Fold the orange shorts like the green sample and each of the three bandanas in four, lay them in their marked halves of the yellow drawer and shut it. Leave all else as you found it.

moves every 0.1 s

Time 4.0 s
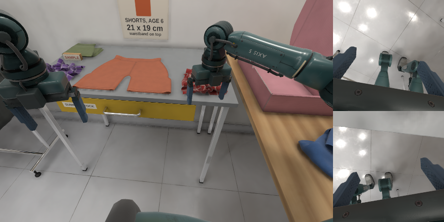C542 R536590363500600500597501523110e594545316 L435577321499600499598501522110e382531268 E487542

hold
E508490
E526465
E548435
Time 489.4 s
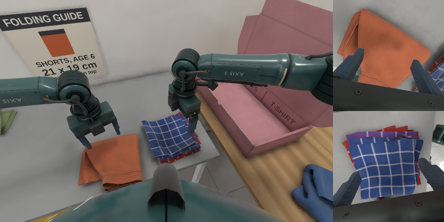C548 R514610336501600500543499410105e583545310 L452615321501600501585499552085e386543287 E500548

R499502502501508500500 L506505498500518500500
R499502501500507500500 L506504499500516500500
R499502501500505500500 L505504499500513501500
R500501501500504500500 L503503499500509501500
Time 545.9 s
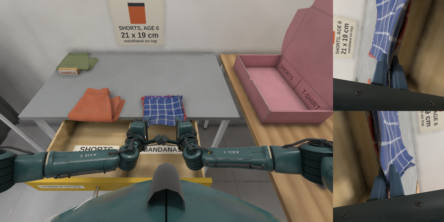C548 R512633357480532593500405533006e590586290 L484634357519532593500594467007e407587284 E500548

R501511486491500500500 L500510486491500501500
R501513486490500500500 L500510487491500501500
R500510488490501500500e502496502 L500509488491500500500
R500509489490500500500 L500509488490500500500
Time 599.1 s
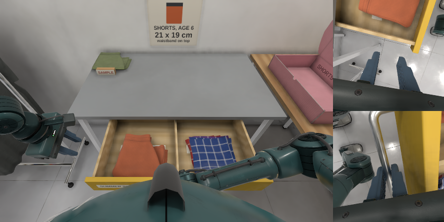C548 R514655287500599514500486599012e586584293 L432615314519596521500521402032e368543252 E500548

R500500517504500500500
R501500521505500500500
R501500522505500500500
R501499524505500500500
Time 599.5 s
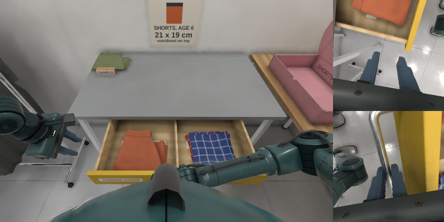C548 R514655294500598519500481598012e586583294 L432615314519596521500521402032e368543252 E500548

R501499525505500500500
R501499525505500500500
R501499524505500500500
R501499523506500500500
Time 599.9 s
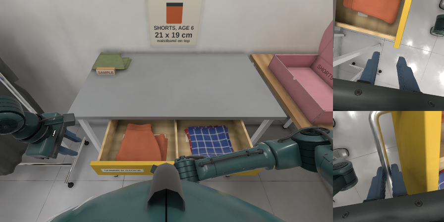C548 R514655303500597524500476597012e586582295 L432615314519596521500521402032e368543252 E500548

R501499524506500500500
R501499524505500499500
R501499525505500499500
R501499524505500500500
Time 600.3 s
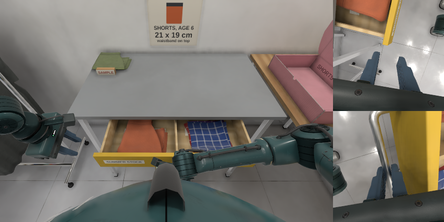C548 R514655312500595530500470595012e585580296 L432615314519596521500521402032e368543252 E500548

R501499524506500500500
R501499524506500500500
R501499524505500500500
R501499524505500500500
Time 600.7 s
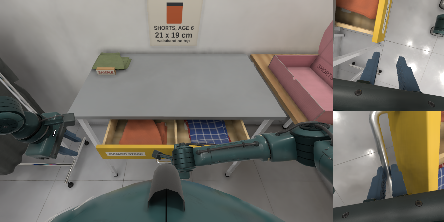C548 R514655320500593536500464593012e585580297 L432615314519596521500521402032e368543252 E500548

R501499524505500499500
R501499524505500499500
R501498523505500500500
R501498523505500500500
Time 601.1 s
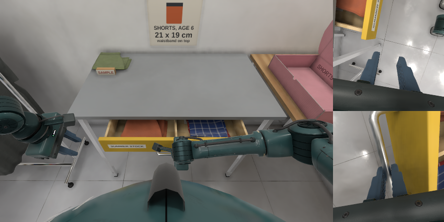C548 R514655329500591541500459591012e584579298 L432615314519596521500521402032e368543252 E500548

R501498524505500500500
R501498524505500500500
R501498524505500500500
R501498523505500500500
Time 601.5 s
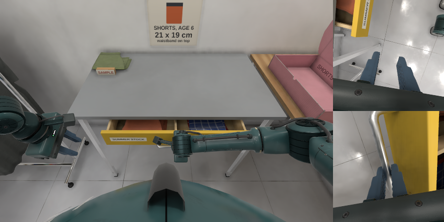C548 R514655338500589547500453589012e582578299 L432615314519596521500521402032e368543252 E500548

R501498523505500500500
R501498523505500500500
R501498522505500500500
R501497519505500499500
